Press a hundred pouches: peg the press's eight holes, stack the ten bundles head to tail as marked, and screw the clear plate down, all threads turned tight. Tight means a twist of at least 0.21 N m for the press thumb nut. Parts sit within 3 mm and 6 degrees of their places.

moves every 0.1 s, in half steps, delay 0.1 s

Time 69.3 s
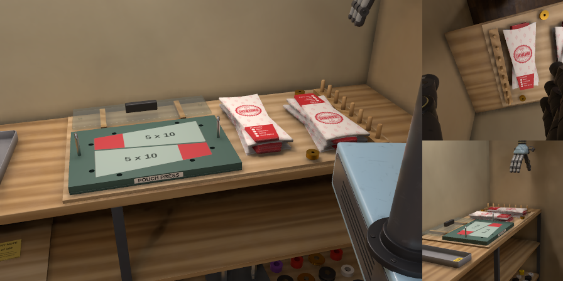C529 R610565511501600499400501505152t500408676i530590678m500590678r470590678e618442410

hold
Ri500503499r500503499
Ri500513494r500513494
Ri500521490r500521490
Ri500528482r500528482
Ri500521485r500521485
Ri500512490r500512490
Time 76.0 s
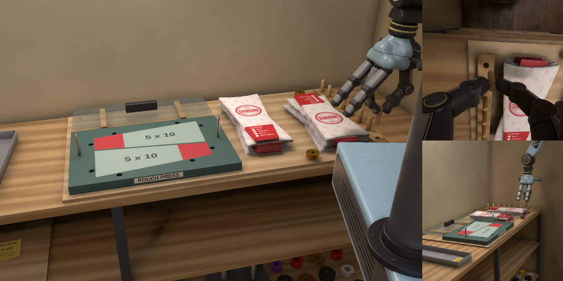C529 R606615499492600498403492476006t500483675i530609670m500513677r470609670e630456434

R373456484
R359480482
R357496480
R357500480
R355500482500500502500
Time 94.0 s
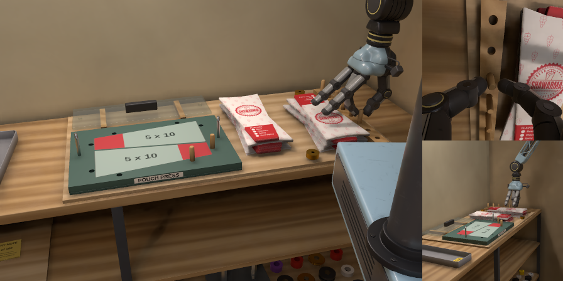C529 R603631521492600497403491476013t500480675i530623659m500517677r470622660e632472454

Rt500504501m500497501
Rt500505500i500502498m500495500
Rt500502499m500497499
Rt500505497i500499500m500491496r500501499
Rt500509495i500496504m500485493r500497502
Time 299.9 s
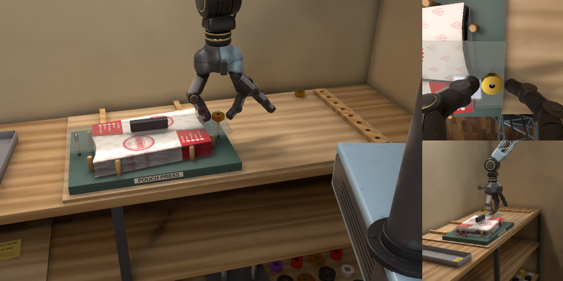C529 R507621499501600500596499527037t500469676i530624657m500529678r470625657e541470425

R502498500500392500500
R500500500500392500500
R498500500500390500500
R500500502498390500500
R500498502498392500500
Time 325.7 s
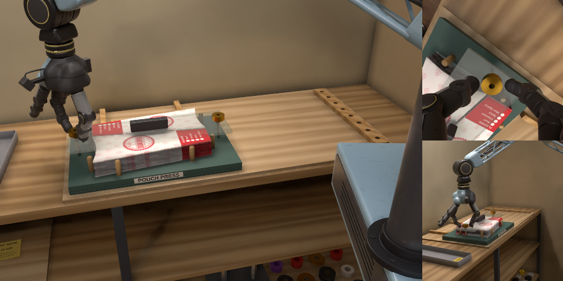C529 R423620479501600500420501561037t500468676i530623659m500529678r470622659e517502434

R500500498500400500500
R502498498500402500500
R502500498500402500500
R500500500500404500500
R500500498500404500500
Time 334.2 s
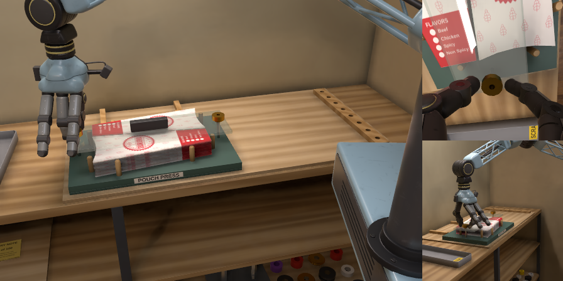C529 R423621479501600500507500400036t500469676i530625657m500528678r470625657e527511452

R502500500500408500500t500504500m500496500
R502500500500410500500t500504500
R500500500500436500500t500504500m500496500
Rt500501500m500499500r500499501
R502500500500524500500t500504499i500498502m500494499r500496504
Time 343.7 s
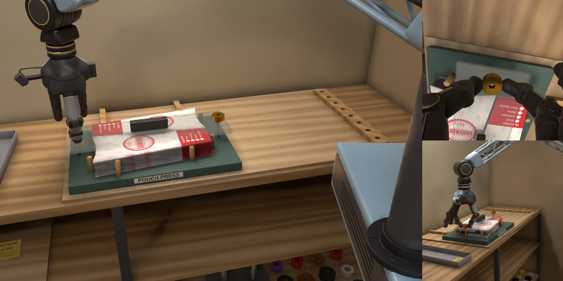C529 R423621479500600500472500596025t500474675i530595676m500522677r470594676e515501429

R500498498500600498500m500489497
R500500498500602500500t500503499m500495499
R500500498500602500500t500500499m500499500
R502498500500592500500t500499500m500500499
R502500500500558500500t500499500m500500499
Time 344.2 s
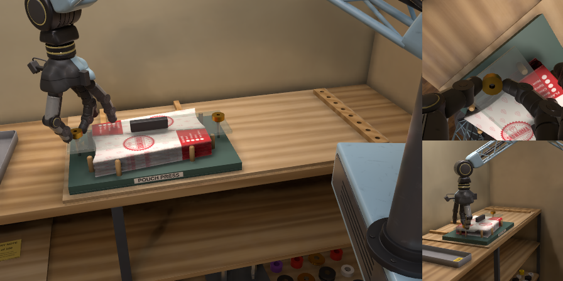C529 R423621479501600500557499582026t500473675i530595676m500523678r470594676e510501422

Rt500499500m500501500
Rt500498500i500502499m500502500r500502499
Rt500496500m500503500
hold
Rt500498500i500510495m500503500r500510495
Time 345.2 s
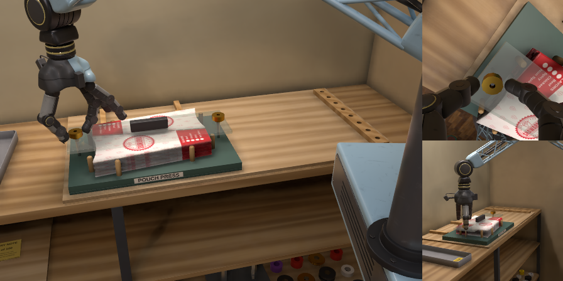C529 R423621479501600501563499578036t500469676i530617664m500528678r470615664e509501421

R500498500500400500500i500503497r500505496
R500498500500400500500i500502498r500505497
R500500498498400500500i500504496r500504497
R500500498498400500500
R502500500500400500500
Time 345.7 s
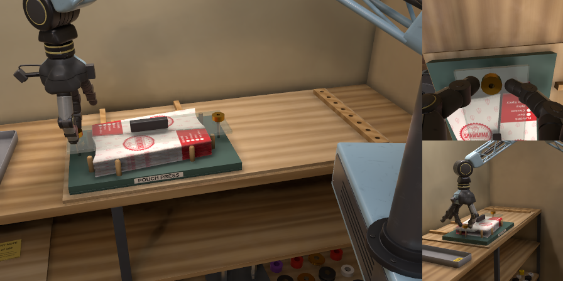C529 R423621479501600501480499598036t500469676i530622660m500528678r470624657e514502428

R500500500500400500500
R500500498500400500500
R502498500500400500500e523506536
R502498498500400500500
R500500500498402500500
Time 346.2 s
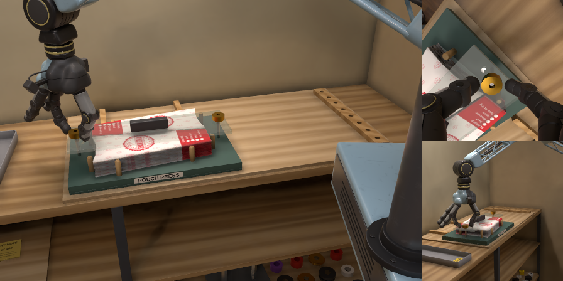C529 R423621479501600501412500548036t500469676i530622660m500528678r470625657e518502435

R500502500498404500500
R500500500500406500500
R502498500500406500500
R500498498500404500500
R500500500500404500500
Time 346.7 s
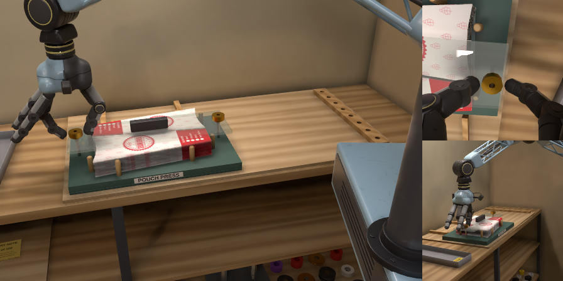C529 R423621479501600501406501466036t500469676i530622660m500528678r470625657e522505443

R502500498500404500500
R502500498498404500500
R502500498498404500500
R500500502500404500500
R502500500500404500500
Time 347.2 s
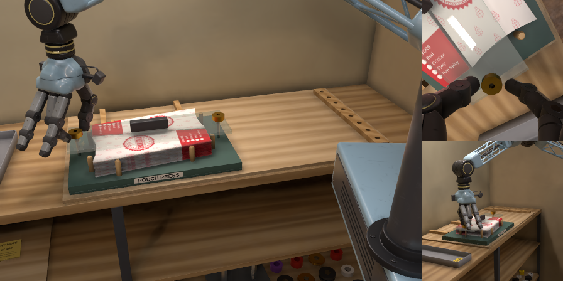C529 R423621479501600500463500407036t500469676i530622660m500528678r470625657e526509449

R502500500500404500500
R502500500500404502500i500503497
R500500498500406502500t500503500m500497500
R502498500500406500500t500504500m500496500
R500498500500418500500
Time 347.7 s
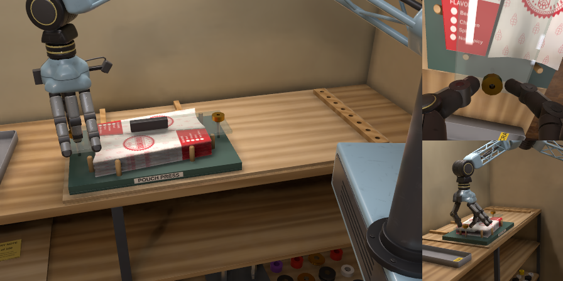C529 R423621479500600500544500410036t500469676i530621660m500528678r470625657e529513454

R500498500500450500500t500504500m500496500
Rt500501500m500499500
Rt500503499i500502498m500495499r500497502
Rt500506498i500499501m500491497r500493506
Rt500508497i500494504m500488496r500493506
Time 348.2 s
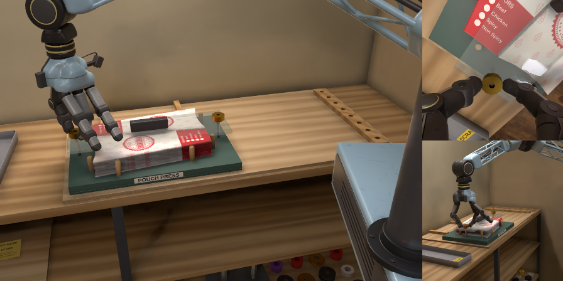C529 R423621479501600500575499434028t500473676i530621661m500524678r470624657e530515456

Rt500507498i500493506r500492506
R500500500500502500500t500508498i500492506r500492506
R500500500500526500500i500492505r500492506e500502500
R500500500500560500500i500492505r500492505
R500500500500586500500i500494504m500489497r500492505
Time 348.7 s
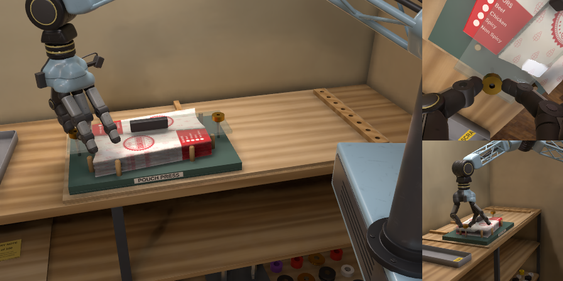C529 R423621479501600500571499429025t500474675i530611668m500522677r470613666e530515456

R500500498500594500500i500492504r500492505
R500500500500594500500r500492505
R500500500500594500500i500496502r500492505
R500500500500596500500i500495502r500494503
R500500500500596500500i500495502
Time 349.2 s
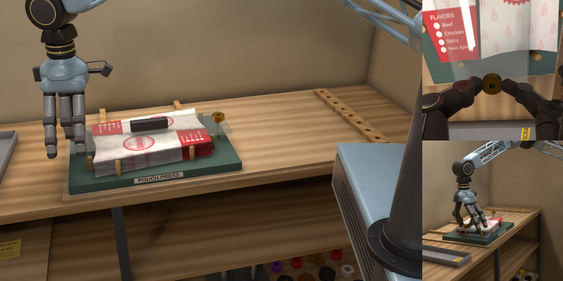C529 R423621479501600500500500400025t500474675i530600674m500522677r470601674e527511451

R500500500500596500500
R500500500500596500500i500497501r500498501
R500500500500598500500
R500500500500598500500
R500500500500596500500
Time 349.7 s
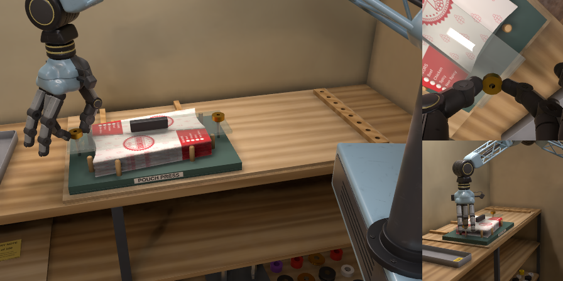C529 R423621479500600500426500433025t500474675i530595676m500522677r470597676e524506445

R500500502500596500500e488492481
R500500500500596500500
R500500502500598500500
R500500500500598500500
R500500502500598500500
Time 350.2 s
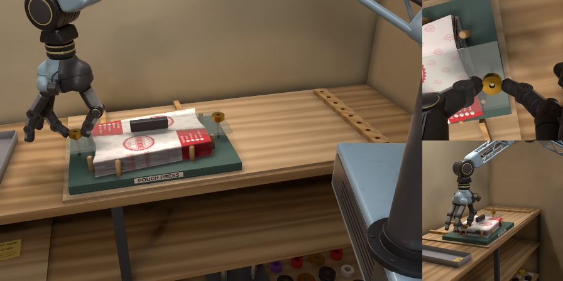C529 R423621479500600500401500511025t500474675i530595676m500522677r470596676e520504439

R502500502500596500500
R502500500500598500500
R502500500500600500500
R502500500500602500500
R502500500500600500500
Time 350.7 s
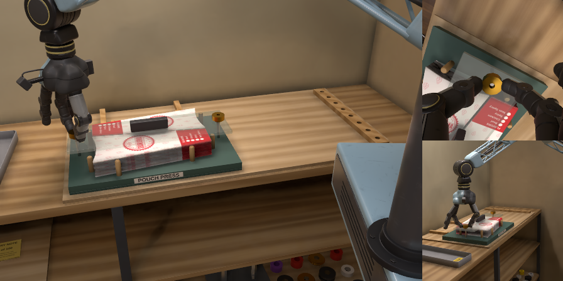C529 R423621479500600501444500583025t500474675i530595676m500522677r470596676e516502432

R502500500500600500500
R502500500500600498500
R502500500500600498500t500506498m500491497r500499500
R502500500500602500500t500503499m500496499
R502500500500602500500t500499500m500501500r500501500
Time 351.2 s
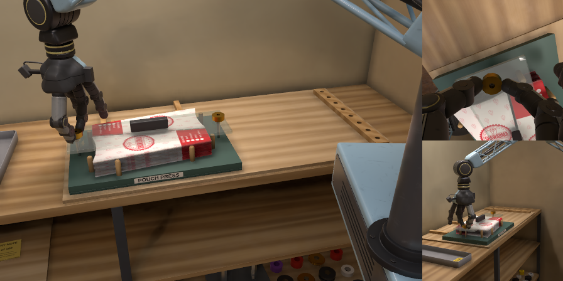C529 R423621479501600500527499596025t500474675i530595676m500522677r470596676e511502425

R502500500500586500500r500501500
R500500500500550500500t500499500m500501500
Rm500501500
Rt500498500m500502500
Rt500497500m500503500
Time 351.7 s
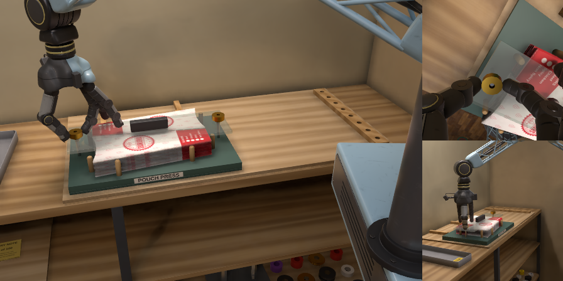C529 R423621479501600500576499565029t500472676i530595676m500524678r470596676e509502420

Rt500497500
Rt500498500i500507497m500502500r500506497
R502500500500498500500i500516492m500502500r500515491
R502500500500468500500i500517491r500521487
R502498500500430500500i500516490r500520487
R502498500500406500500i500515489m500501500r500514489
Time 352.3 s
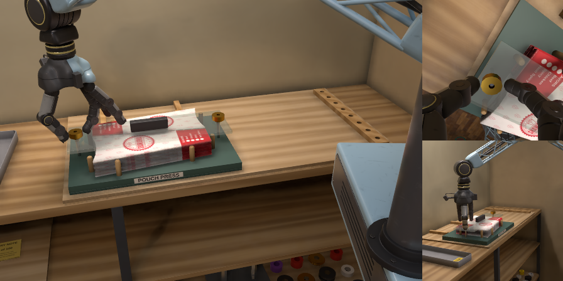C529 R423621479501600500571499570036t500469676i530608670m500528678r470609669e509502421

R500498498500400500500i500512490r500508493
R500500498500398500500i500509493r500505496
R500498500500398502500
R500498500500398502500
R500498500500400500500
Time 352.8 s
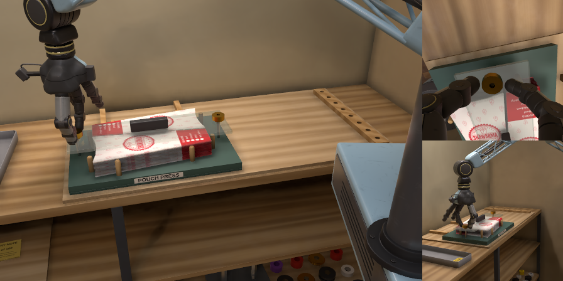C529 R423621479501600501493499600036t500469676i530624657m500529678r470622659e513501427

R500500498500402500500r500501499
R500500500500404500500
R502498500500404500500
R500498500500404500500
R500500500498404500500
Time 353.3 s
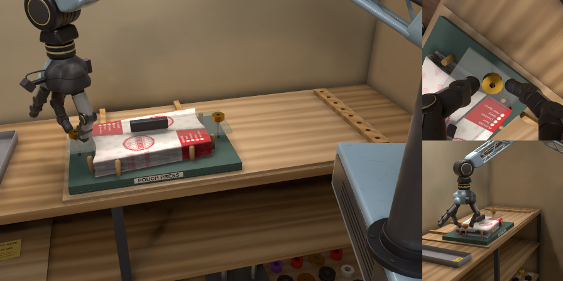C529 R423621479500600501420500560036t500469676i530625657m500529678r470624657e518502434

R500500500498404500500
R502500500500404500500
R502500498500402500500
R502500498500402500500
R500500500500404500500e517516532
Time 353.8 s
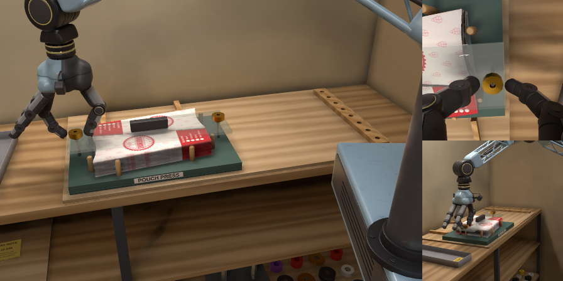C529 R423621479501600500402501480036t500469676i530625657m500529678r470624657e522505441

R500500500500404500500
R500500500500404500500
R502500500500404500500
R502500498500404500500
R502500500500402500500
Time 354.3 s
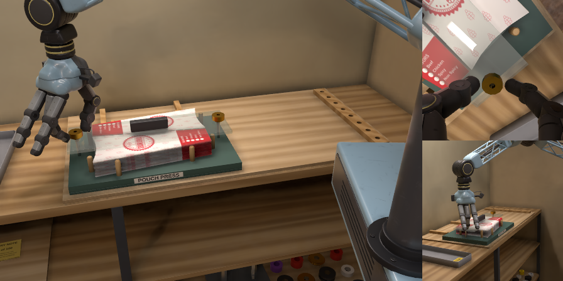C529 R423621479501600500450501413036t500469676i530625657m500529678r470624657e525508448

R502500500500404500500t500502500m500499500
R502498500500406500500t500504500m500496500
R502498498500406500500
R500500500500428500500t500504500m500496500
Rt500501500m500499500
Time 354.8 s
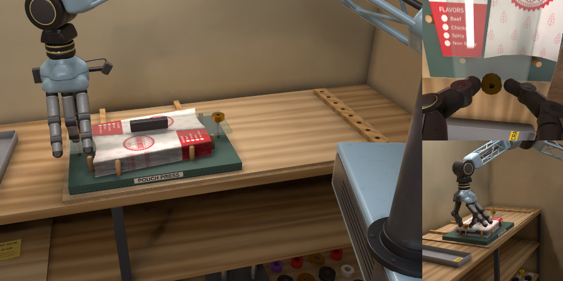C529 R423621479501600500531500405031t500471676i530625657m500526678r470624657e529512453

R500500498500514500500t500503499i500498501m500496499r500497502
R500498496500558500500t500506498i500495505m500491497r500493506
R500498498500584500500i500493506m500490497r500493506
R500500500500596500500t500507498i500492506m500490497r500492506
R500500500500598500500t500507498i500492506m500492498r500492506e491488483
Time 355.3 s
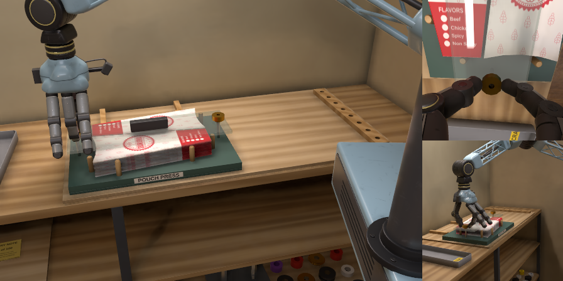C529 R423621478501600500515500401026t500473675i530621660m500522677r470619661e528511452

R500498500500598500500t500509498i500492506m500490497r500492506
R500500502500596500500i500492505r500492505
R500498500500596500500i500492505r500492505
R500500500500598500500i500492505r500492505
R500500500500598500500i500492505r500492505
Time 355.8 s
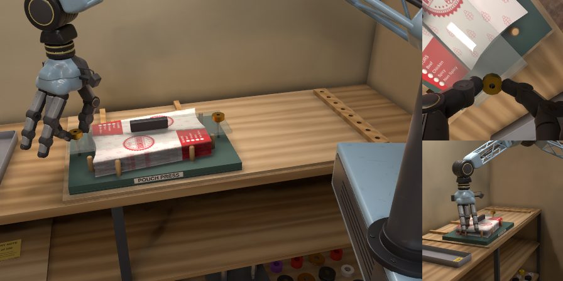C529 R423621479501600500436501423025t500474675i530608669m500522677r470607670e525508447

R500500500500596500500i500492505r500492504
R502500500500596500500i500494503r500495502
R502500502500596500500
R502500502500598500500r500497501
R502500502500598500500i500498501r500496501
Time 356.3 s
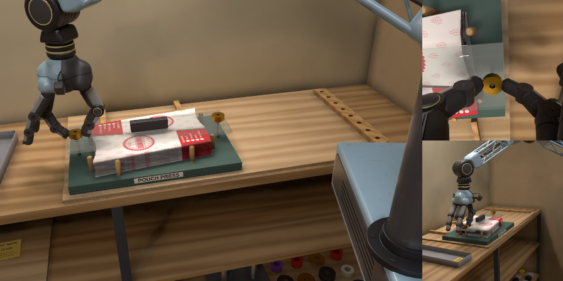C529 R423621479500600500400500497025t500475675i530598675m500523677r470598675e521504441

R502500500500598500500
R502500500500596500500
R502500502500596498500
R502500500500596498500
R502500500500598500500
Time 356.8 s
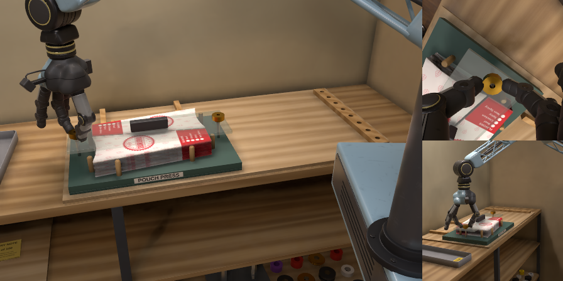C529 R423621479500600500432500573025t500475675i530596676m500523677r470594676e517502434

R502500500502600500500
R502500500500600500500
R502500500500600500500
R504500500500602500500t500507498i500499500m500490497
R504500500500602498500t500503499m500496499
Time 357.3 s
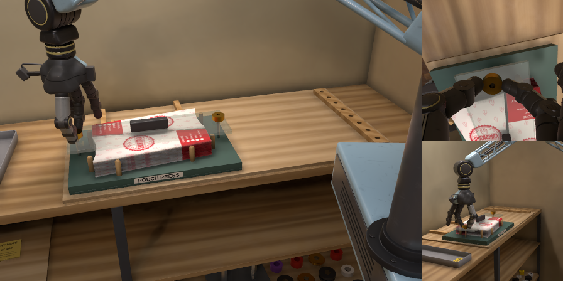C529 R423621479500600500512500599025t500475676i530596676m500522677r470594676e513501426

R502500500500602498500t500500499i500501500m500501500
R502500500500582500500t500499500i500501500
R502500500500546500500m500501500
Rt500499500m500501500
Rt500498500i500503498m500502500r500504498
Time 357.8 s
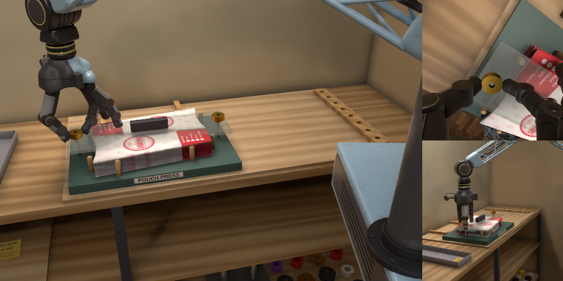C529 R424621479501600500575499566028t500473676i530597676m500524677r470594676e509501420

Rt500497500m500503500
Rt500497500
Rt500498500
R500498500500496500500i500512493m500502500r500513494
R500496500500466500500i500516490r500518490
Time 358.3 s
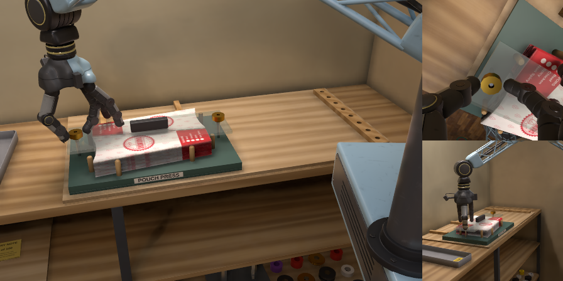C529 R424621479501600500575499566034t500469676i530599674m500527677r470597674e509502420

R500496500500428500500i500516490r500521487
R500496500500404502500i500514490m500501501r500515489
R500498498500400502500i500511492r500510492
R500498500500400500500r500506495
R500500500500400500500i500504496
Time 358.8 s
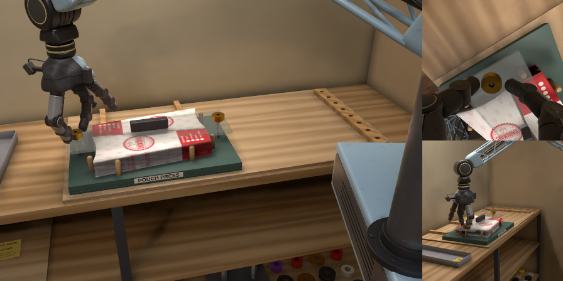C529 R423621479501600500527500596036t500469676i530620661m500529678r470621660e512501425

R500500500500398500500
R502500500500400500500i500503497
R500498498500402500500i500503497e521506536
R500498500500404500500i500503497
R500498500498404500500i500503497
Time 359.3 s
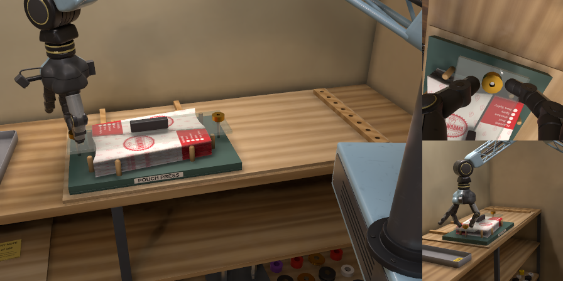C529 R423621479501600501443500582036t500469676i530621660m500529678r470624657e516502432

R500500498498404500500i500503497
R500502498500402500500i500503497
R502502500500402502500
R500498498500404500500i500503497
R502498500500404500500i500503497
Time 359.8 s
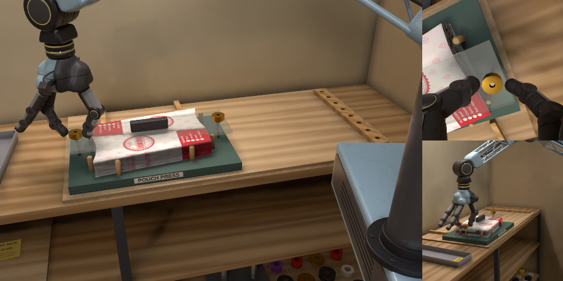C529 R423621479501600500401501512036t500469676i530618663m500529678r470624657e521504440

R500500498500404500500i500503497
R502500500500404500500
R500500500500404500500i500505496
R500500500500404500500i500506495
R502500500500404500500
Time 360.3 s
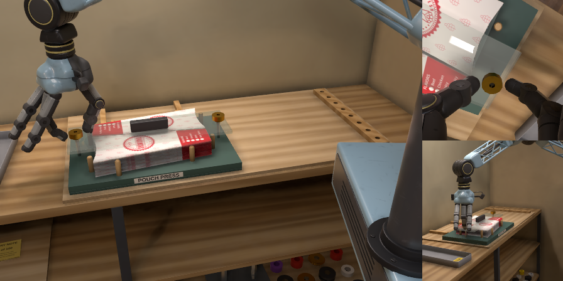C529 R423621479501600500425501434036t500469676i530616665m500529678r470624657e524507446

R502498500500402500500i500505496
R502500500500402500500i500505496
R502500500500404500500
R502500500500406500500i500503497
R500498498500408500500i500503497
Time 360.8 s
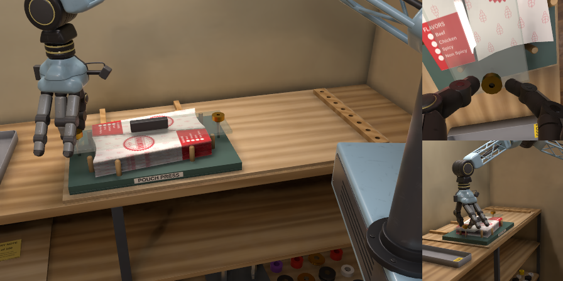C529 R423621479501600500500500400036t500469676i530622659m500529678r470624657e527511451

R500500498500408500500
R502500500500408500500i500504496
R502500500500424500500t500503500i500503497m500496500e510520519
R500498500500458500500t500507500m500493500
R500500500500486500500t500510500m500490500
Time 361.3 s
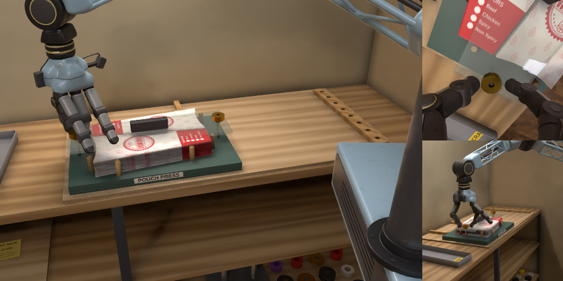C529 R423621478501600501570500429036t500469676i530622660m500528678r470624657e530514456

R500498500t500507500m500494500
Rt500501500m500498500
Rt500508497i500502498m500487495r500498502
Rt500517493i500499501m500475489r500493506
Rt500524490i500495504m500465483
